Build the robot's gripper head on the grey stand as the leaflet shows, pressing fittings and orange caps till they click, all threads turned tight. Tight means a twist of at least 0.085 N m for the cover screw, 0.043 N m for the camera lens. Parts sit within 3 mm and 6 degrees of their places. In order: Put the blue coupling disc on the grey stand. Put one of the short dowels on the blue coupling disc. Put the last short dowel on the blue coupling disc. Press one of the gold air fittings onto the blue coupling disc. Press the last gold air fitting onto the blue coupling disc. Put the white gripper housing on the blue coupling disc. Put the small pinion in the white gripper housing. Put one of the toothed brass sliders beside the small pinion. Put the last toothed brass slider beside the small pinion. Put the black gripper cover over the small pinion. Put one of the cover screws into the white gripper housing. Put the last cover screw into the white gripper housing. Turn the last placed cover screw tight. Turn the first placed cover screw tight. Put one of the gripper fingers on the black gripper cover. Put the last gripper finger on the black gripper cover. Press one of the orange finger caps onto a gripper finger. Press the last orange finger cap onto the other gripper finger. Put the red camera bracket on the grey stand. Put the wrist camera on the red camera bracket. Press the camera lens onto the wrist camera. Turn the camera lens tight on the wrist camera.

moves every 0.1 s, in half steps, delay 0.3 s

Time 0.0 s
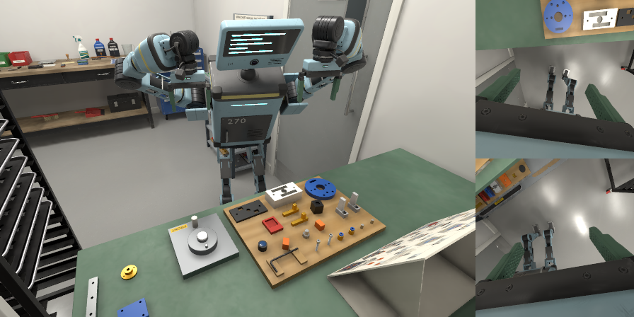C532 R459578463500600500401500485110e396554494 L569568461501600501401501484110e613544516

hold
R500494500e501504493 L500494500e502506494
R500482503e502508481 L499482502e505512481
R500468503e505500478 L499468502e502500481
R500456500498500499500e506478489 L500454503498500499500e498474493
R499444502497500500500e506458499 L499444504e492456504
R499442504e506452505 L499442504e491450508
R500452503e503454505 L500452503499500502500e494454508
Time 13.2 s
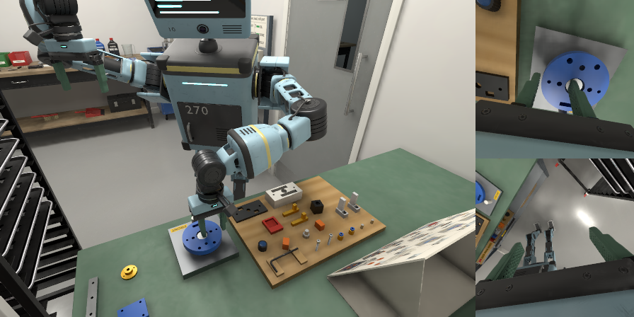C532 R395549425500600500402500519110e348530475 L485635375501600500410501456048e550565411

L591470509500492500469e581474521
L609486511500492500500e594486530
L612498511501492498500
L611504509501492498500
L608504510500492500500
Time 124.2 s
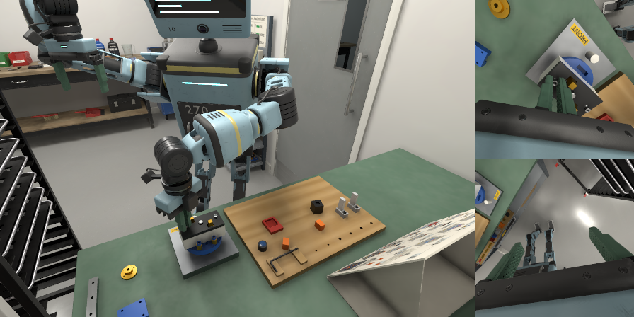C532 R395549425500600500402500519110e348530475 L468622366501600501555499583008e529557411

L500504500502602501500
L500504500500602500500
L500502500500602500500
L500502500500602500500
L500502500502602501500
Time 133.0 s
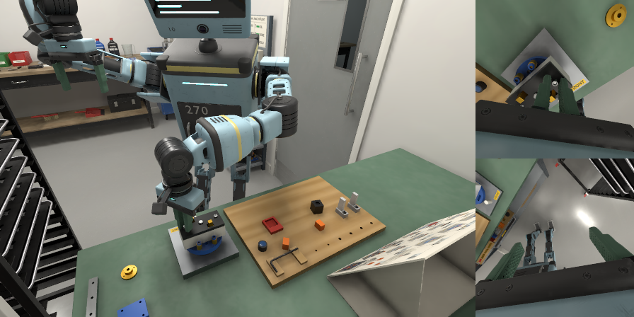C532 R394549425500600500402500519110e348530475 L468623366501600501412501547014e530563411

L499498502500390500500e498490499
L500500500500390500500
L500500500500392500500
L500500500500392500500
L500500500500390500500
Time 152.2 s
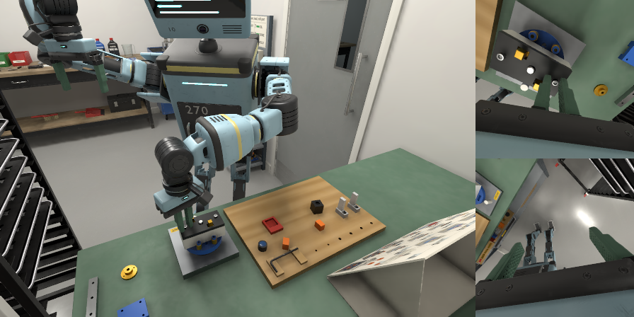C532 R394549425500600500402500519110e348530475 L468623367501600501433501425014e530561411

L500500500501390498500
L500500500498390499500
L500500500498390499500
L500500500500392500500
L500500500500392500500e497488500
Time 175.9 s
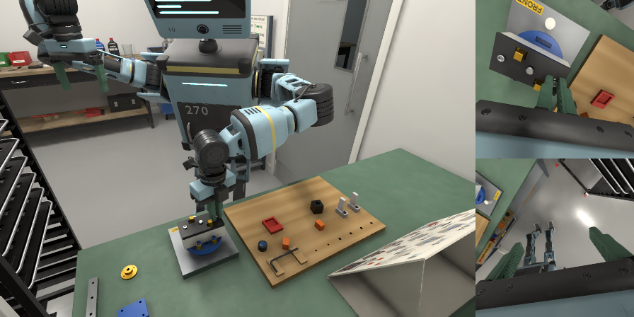C532 R394549425500600500402500519110e348530475 L487623376501600501577499564009e553555412

L500500500500542500500
L500500500500586500500
L500498500500600500500
L500498500500600500500
L500498500502600501500
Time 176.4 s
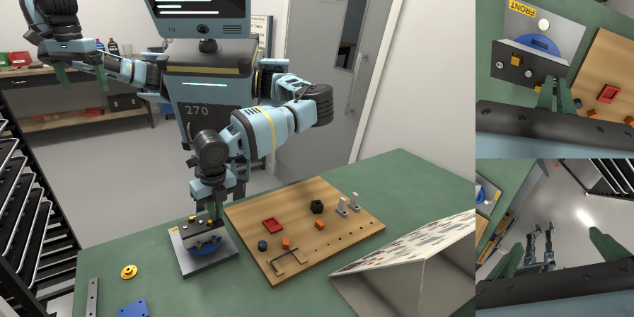C532 R394549425500600500402500519110e348530475 L487623376501600501585499553008e553556412

L500498500502600501500e502500501
L500498500500600500500
L500498500499602502500
L500498500499600502500
L500498500500600500500
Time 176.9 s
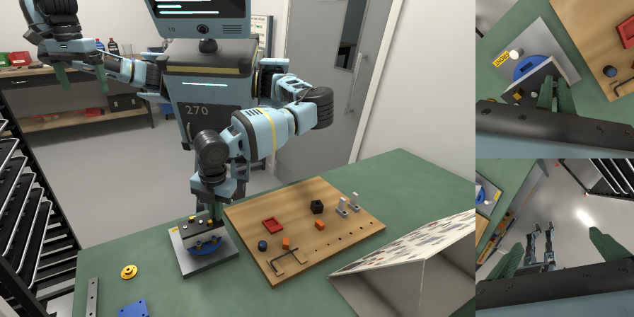C532 R394549425500600500402500519110e348530475 L487623376501600501592499462008e553557412

L500498500500602500500
L500498500500602500500
L499498502500600500500e498498499
L499498502500600500500
L499498502500602500500
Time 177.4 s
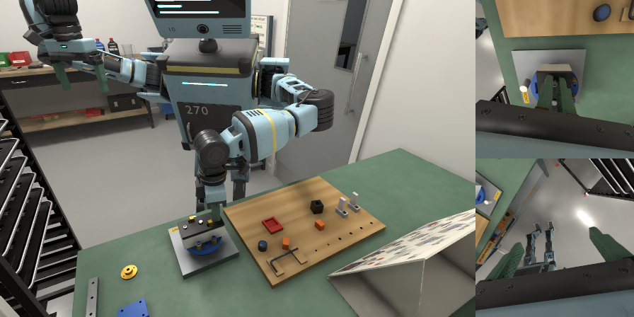C532 R394549425500600500402500519110e348530475 L487623376501600500512500401008e554559412

L499498502502602501500
L500498500502600501500
L500498500500600500500
L500498500500600500500e497496500
L499498502500602500500
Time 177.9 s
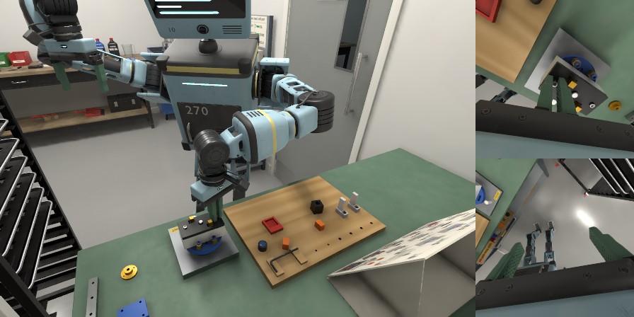C532 R395549425500600500402500519110e348530475 L487623376501600501426501433008e554560412

L499498502500600500500
L502498501500602500500
L502498501500602500500
L502498501500594500510
L502498501500558500505
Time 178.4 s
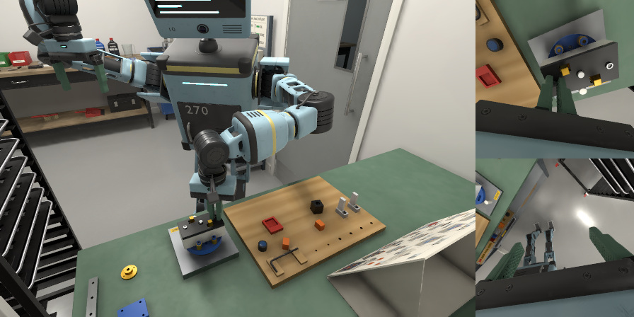C532 R395549425500600500402500519110e348530475 L487623376501600500401501513008e554560412

hold
hold
L500502500
hold
hold
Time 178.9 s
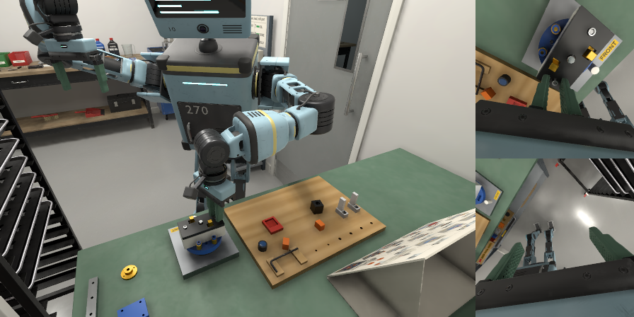C532 R395549425500600500402500519110e348530475 L487622376501600500429500570018e554561412

hold
L500500500500492500500
L500500500500454500500
L500500500500414500500e498492499
L500500500500394500500
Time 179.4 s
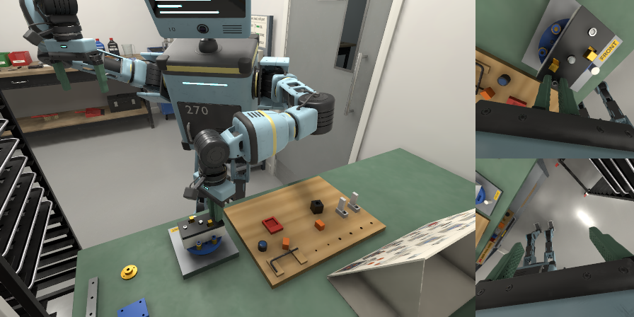C532 R395549425500600500402500519110e348530475 L487623376501600500428500569013e554561412

L500500500500390500500
L500498500500390500500
L500498500500392500500
L500500500500392500500e497492500
L500500500500390500500
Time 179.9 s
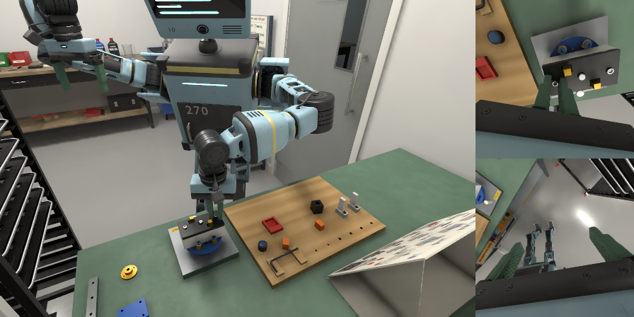C532 R394549425500600500402500519110e348530475 L487623376501600500400501491013e554560412

L498498499500390500500
L500502500500390500500
L500500500500390500500
L500500500500390500500
L500500500500392500500e498490499
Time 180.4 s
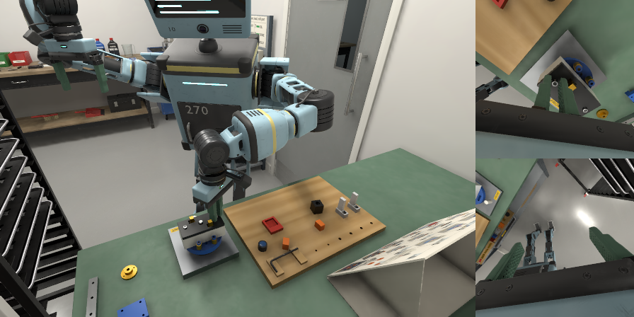C532 R395549425500600500402500519110e348530475 L487623376501600501458501409013e554559412

L500500500500392500500
L500500500500390500500
L500498500500390500500
L500500500501390498500
L500500500501390498500
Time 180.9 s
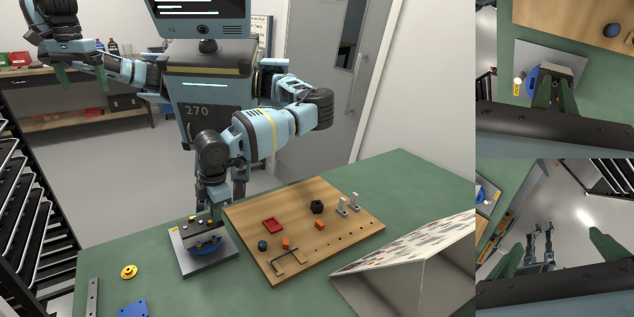C532 R394549425500600500402500519110e348530475 L487623376501600501557500418013e554558412

L500500500498390499500e499490502
L500500500498390499500
L500500500500390500500
L500502500500398500500
L500500500500436500500
